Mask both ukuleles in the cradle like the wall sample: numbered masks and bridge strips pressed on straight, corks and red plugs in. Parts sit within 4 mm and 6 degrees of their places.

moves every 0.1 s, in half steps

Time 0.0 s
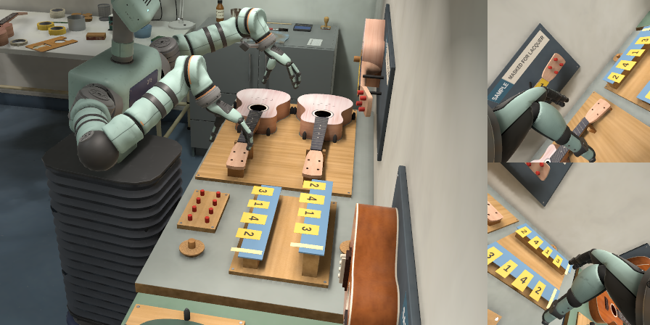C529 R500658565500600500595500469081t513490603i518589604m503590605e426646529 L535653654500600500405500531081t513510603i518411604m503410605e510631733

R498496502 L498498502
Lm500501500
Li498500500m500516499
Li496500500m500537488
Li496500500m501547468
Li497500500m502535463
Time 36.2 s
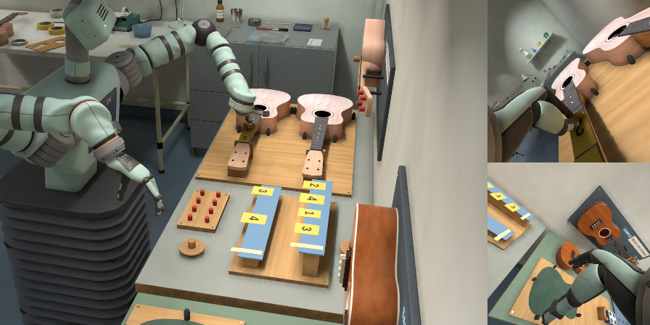C529 R454658494500600500590500456081t513490603i518589604m503590605e359611504 L513708695503598522492522403000t513467604i514458605m505463558e473632713

Lt500501500i500499500
Lt500500501
Lt500499500
Lt500499500i499498501
Li500498501
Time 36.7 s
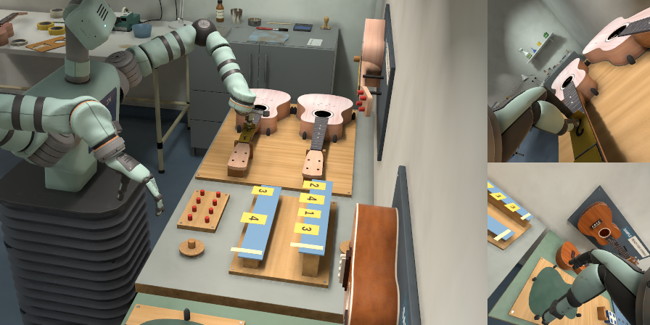C529 R455658494500600500590500456081t513490603i518589604m503590605e359611504 L513708695503598522492522403000t513467604i514457606m505463558e473632713

Li500497501
Li500497501
hold
Lt500501500i500497501
hold
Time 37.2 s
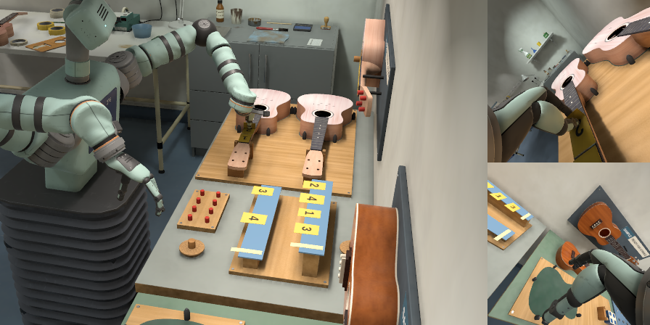C529 R455658494500600500590500456081t513490603i518589604m503590605e359611504 L513708695503598522492522403000t513466604i514453607m505463558e473633713

hold
Li498484501
L498506504
Li497484501
L496506504i498485500
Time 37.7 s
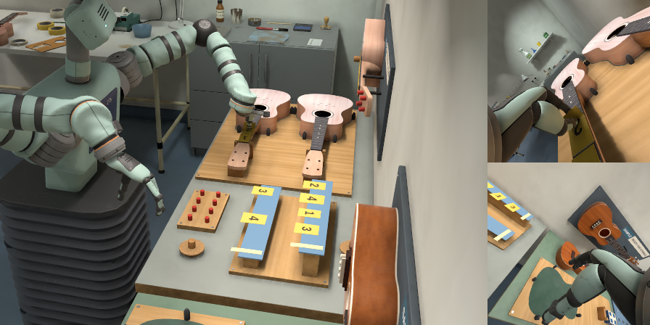C529 R455658494500600500590500456081t513490603i518589604m503590605e359611504 L513709694503598522492522403000t512464603i513442608m505463558e473633713

Li498485499
Li499484498
Li499484497
Li500488498
hold
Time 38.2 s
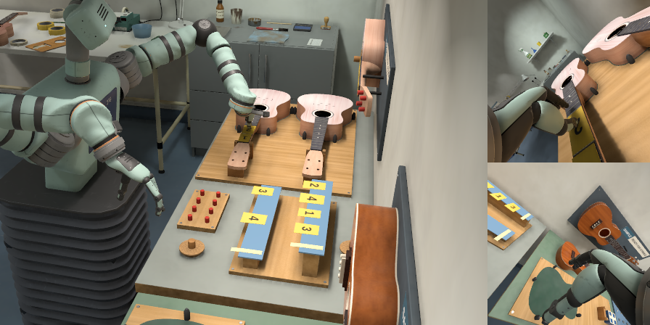C529 R455658494500600500590500456081t513490603i518589604m503590605e359611504 L513709694503598522492522403010t513464603i511421606m505463558e473633713

hold
hold
L499496508
L499490514
L500490524
L500494528i503498500
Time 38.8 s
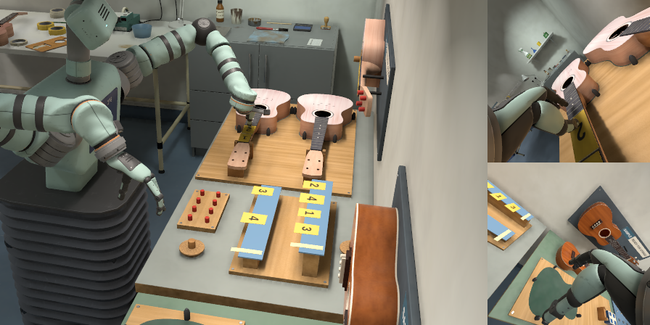C529 R455658495500600500590500456081t513490603i518589604m503590605e359611504 L513708696502598522492522403013t513467604i511418606m505463558e472632715

L497502518i505498500
L498510506i505498500
L502508498
L506506496
L513504491
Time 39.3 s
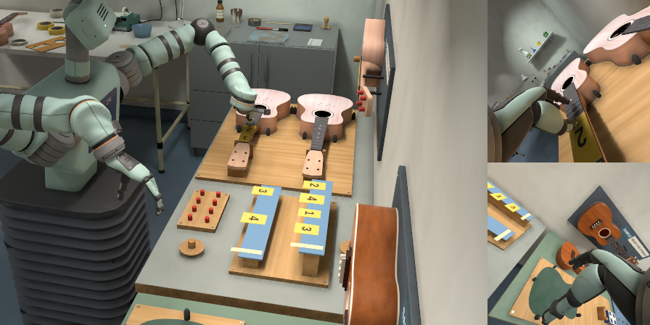C529 R454658495500600500590500456081t513490603i518589604m503590605e359611504 L514709699503598521492522403012t512464603i517416606m505463558e472633715

L517502483
L507502467
L496502456
L490500455
L487500461
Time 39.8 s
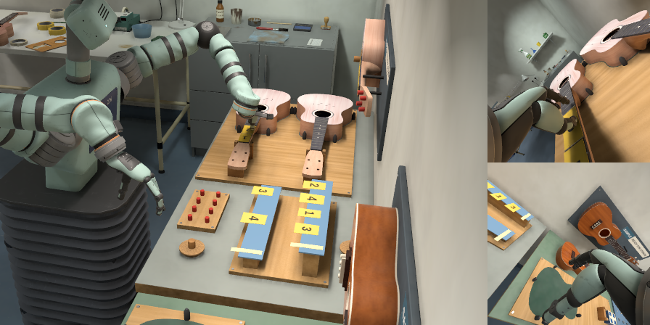C529 R455658495500600500590500456081t513490603i518589604m503590605e359611504 L515709690503598522492522403010t513462602i517416606m505463558e476633709

L480500474
L473498488
L476490506
L486482523
L492486553
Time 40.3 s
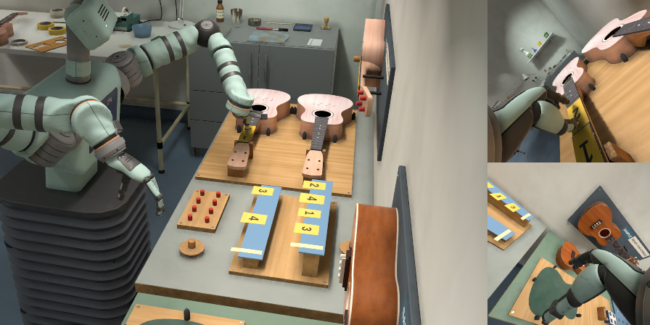C529 R455658495500600500590500456081t513490603i518589604m503590605e359611504 L511707688503598521492522403014t513466604i517416606m505463558e475631710

L492496575
L495508559i501499500
L498514528
L498510504
L495506488
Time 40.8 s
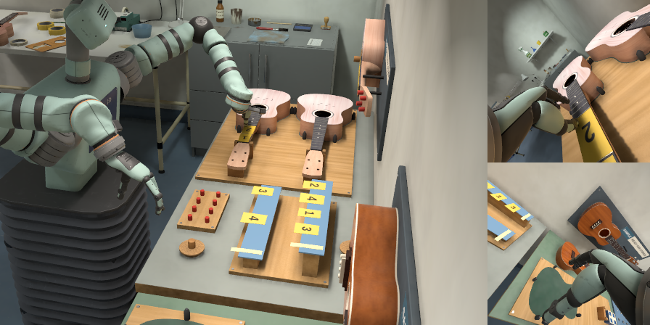C529 R455658495500600500590500456081t513490603i518589604m503590605e359611504 L510708699503598521492521403013t513465603i518415606m505463558e470631717

L493504468
L492502452
L490500449
L490498451
L493486468
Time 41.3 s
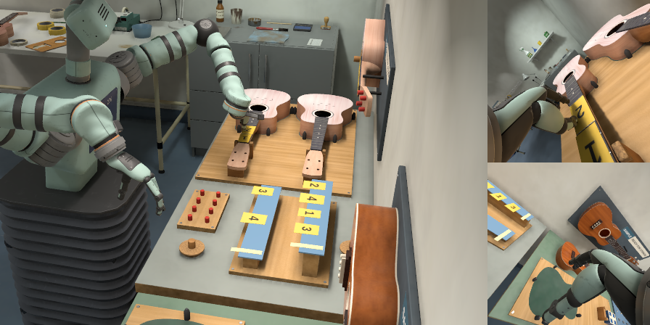C529 R455658495500600500590500456081t513490603i518589604m503590605e359611504 L508709688503598522492522403010t514462602i518415606m505463558e475632710

L497470486
L501450486
L504438476
L506446475
L505464482
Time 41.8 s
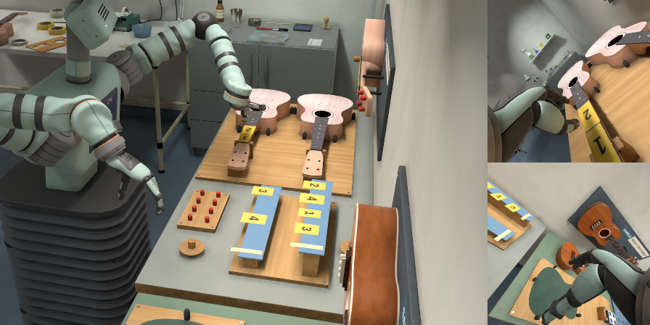C529 R455658495500600500590500456081t513490603i518589604m503590605e359611504 L509697683503598521492521403015t513467604i518415606m505463558e474624706

L501482492
hold
L498498502
hold
hold
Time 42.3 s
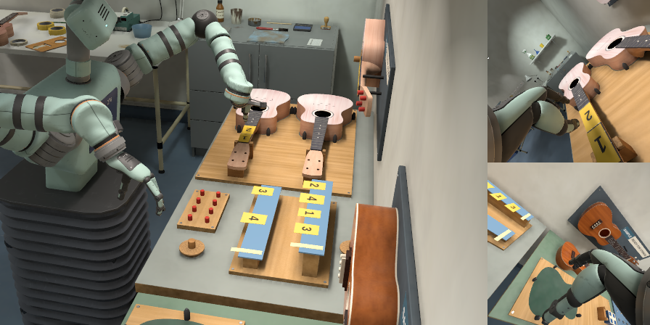C529 R455658495500600500590500456081t513490603i518589604m503590605e359611504 L509695681502598521492522403015t513467604i518415606m505463558e474623705

hold
L498498502
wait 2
L497498492496494496500t500512501i495502500m500500504
L496500478490488495500i495508500
L495502464485482491500i496511500
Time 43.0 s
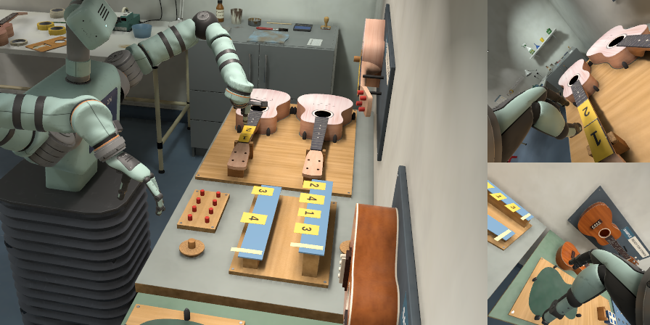C529 R455658495500600500590500456081t513490603i518589604m503590605e359611504 L509695678504599517499517401022t513476605i513421606m505464562e475624705

L496504452481476490500t500504500i499510500
L496506446477472488500i500509500
L496504446477472488500i500510500
L496504446477474488500i500509500
L496504446477474488500i500510500
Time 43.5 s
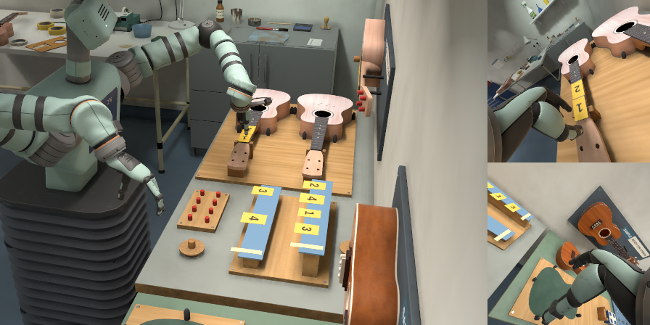C529 R455658495500600500590500456081t513490603i518589604m503590605e359611504 L509697662513599499524495403016t513479605i513436606m505463562e478630702

L494506446477472488500t500496499i500504499
L494506446477472488500t501484495i501515496m500500498
L496504446477474488500t500499499i500504499m500500501
L494504446477474488500t501491497i501513497m500500499
L494506446477472488500t499509502i499496501m500500501
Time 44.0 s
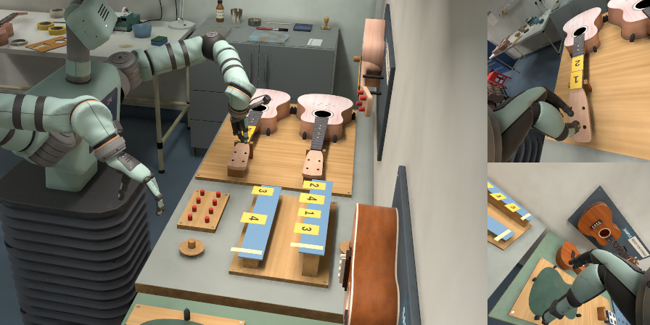C529 R455658495500600500590500456081t513490603i518589604m503590605e359611504 L508699648525595485545474414003t513471602i513447604m505464562e482639700

L494506446477472488500t500499500i500502500
L496506446477474488500t499508502i499494502
L496506446477474488500
L494506446477474488500
L493506444477472488500
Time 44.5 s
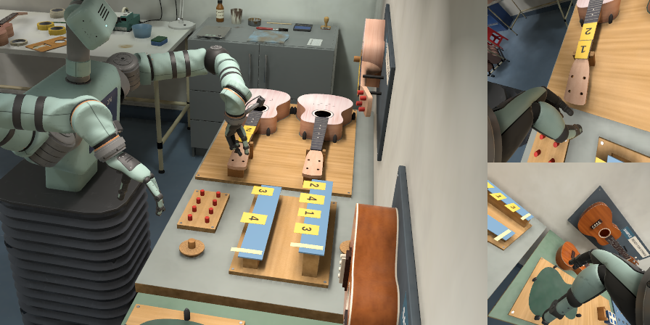C529 R455658495500600500590500456081t513490603i518589604m503590605e359611504 L507701630543586473561450439011t512477604i513444605m505463562e484650696

L493506444477472488500i500499500
L494506446477474488500
L496512450479474486500
L498520454481472484500
L499532462484472481500
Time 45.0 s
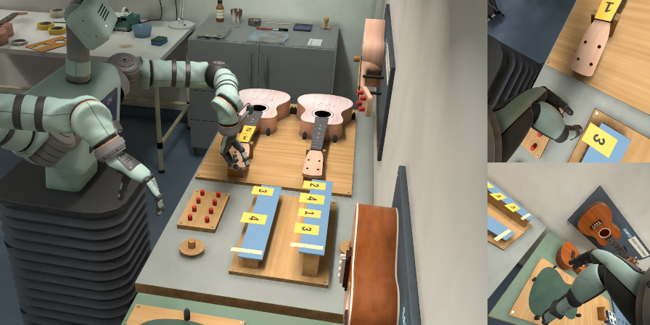C529 R455658495500600500590500456081t513490603i518589604m503590605e359611504 L507706616561574472566432467012t512478604i513443605m505463562e486661690

L502540470488472479500
L504546474490472479500
L504548476492472479500e500522476
L503538484495478482500e500506478
L501524490495486486500e501506486
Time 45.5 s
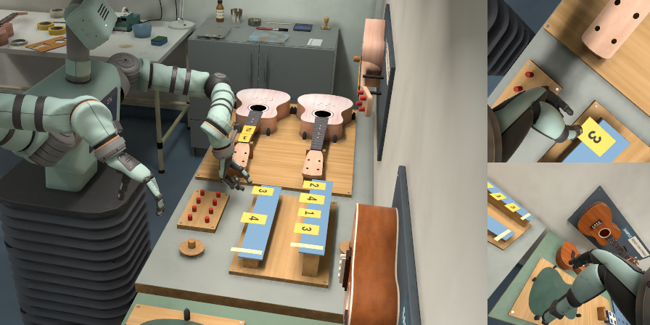C529 R455658494500600500590500456081t513490603i518589604m503590605e359611504 L509717609579559484558419487012t512478604i513443605m505463562e485669683

L500512496495492492500e499506492
hold
hold
hold
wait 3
L498496504
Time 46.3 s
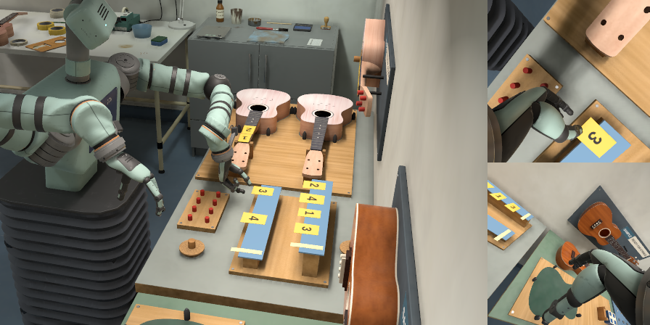C529 R455658494500600500590500456081t513490603i518589604m503590605e359611504 L509718609580557485556418490012t512478604i513443605m505463562e485669682

hold
hold
hold
L504500500t500495500i500505500
L512502499e503492494
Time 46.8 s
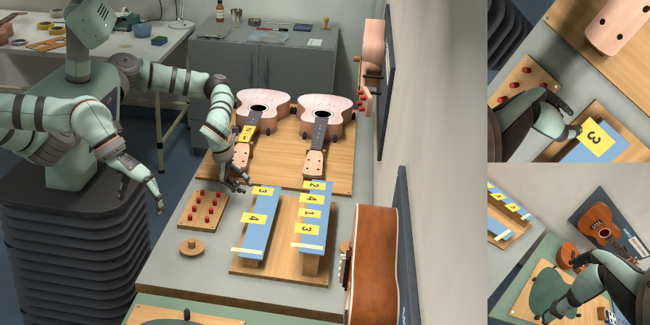C529 R455658495500600500590500456081t513490603i518589604m503590605e359611504 L510719609580557485557418490009t512476604i513445605m505463562e485669682

L522502498i500505500e505484492
L528500498500500500500t500496500i500505500
L524498498t500497500i500505500
L514498499t501496500i501505500
L506496500t501496500i501506500
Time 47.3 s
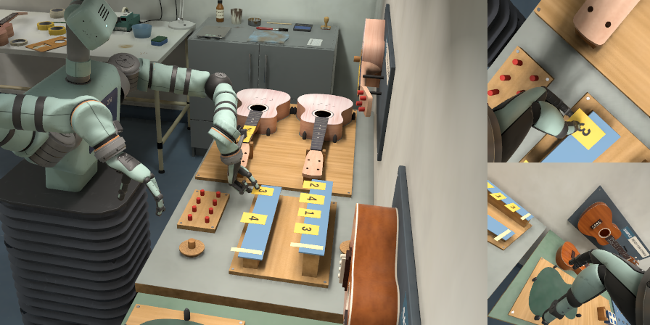C529 R455658494500600500590500456081t513490603i518589604m503590605e359611504 L516719608580558485557418489000t513470604i513452606m505463562e486667681

Lt500496500i501505500
Lt500496500i501505499
Lt499496500
Lt500498499i500504499
L498496504t500498499i500504499m500500498
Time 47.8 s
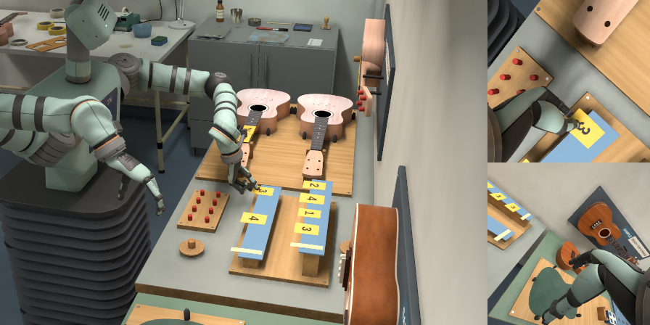C529 R455658495500600500590500456081t513490603i518589604m503590605e359611504 L516719608580558485557418489000t513468605i514457606m505463562e486667680

L500486502
L504472504t501496499i501504499m500500497
L505452510500504500500
L504432520500508500500
L503416536500514500500t500496499m500500499
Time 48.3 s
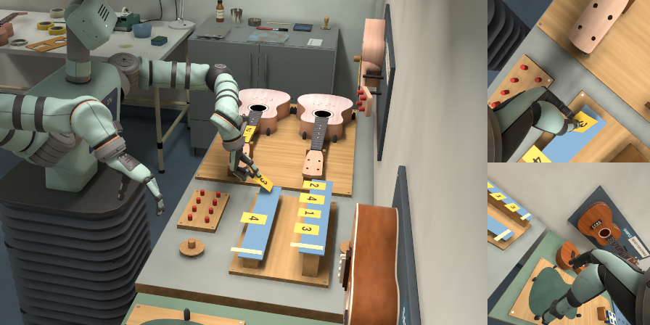C529 R455658494500600500590500456081t513490603i518589604m503590605e359611504 L517707610580558481556418487000t513468605i515458605m505463559e487661683

L500410550502522502500
L500428568504530504500
L499452582504534504500
L497474591506536503500
L496488593508536505500
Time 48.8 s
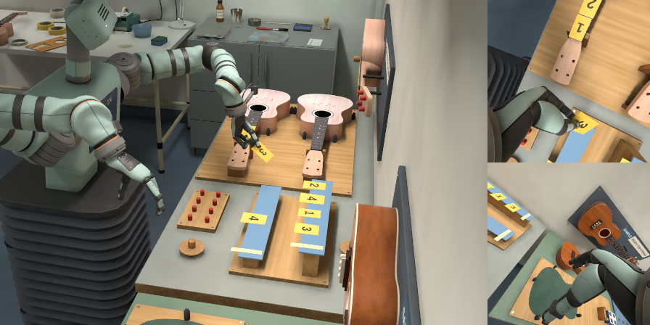C529 R455658495500600500590500456081t513490603i518589604m503590605e359611504 L517694630569561461551421467000t513468605i515458605m505463558e481650704

L495494591509536507500e458494578
L497496591508536505500
L497496589508536505500
L495496589508536505500
L495496589508536505500
